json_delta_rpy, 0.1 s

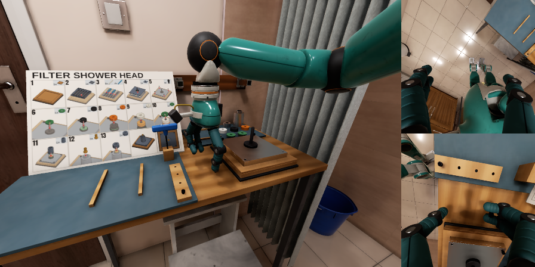R 356 -329 57, -1 1 -100, 94 -35 -1, 63, tips 0 -47 145, 12 33 135, -12 34 136. L 342 184 389, 0 0 -100, 0 -100 0, 126, tips 0 75 145, 12 -74 147, -12 -74 147. Base. Head -52 22. Camera 165 -73 250, 58 -73 -37, -78 -62 0

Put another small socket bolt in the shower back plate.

{"right": {"position": {"x": 2.6, "y": 6.6, "z": 0.0}, "rotation": {"roll": 0.0, "pitch": 0.0, "yaw": -0.5}, "grip": 0.37, "thumb": {"thumb_x": 0.0, "thumb_y": 3.0, "thumb_z": -4.2}, "index": {"index_x": 0.0, "index_y": -3.7, "index_z": -0.1}, "middle": {"middle_x": 0.0, "middle_y": -3.8, "middle_z": -0.1}}}
